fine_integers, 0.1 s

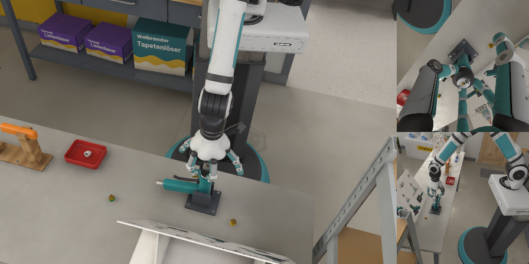R 554 -102 972, 0 0 -100, 92 -39 0, 38, tips 0 -27 145, 90 -29 145, 16 23 145, -16 21 146, -92 -30 144. Base. Camera 1163 -165 1779, -68 3 -73, -1 100 6
55442,-10167,97197,-26163,-17356,-23,3834,0,-2675,14505,8952,-2945,14516,1577,2312,14544,-1633,2121,14560,-9205,-3028,14429,0,0,0

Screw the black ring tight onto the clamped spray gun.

55614,-10082,97104,-29397,-11026,-13,2390,0,-159,13001,8942,-2945,14524,-141,272,13147,228,228,13151,-9194,-3029,14436,9,0,2
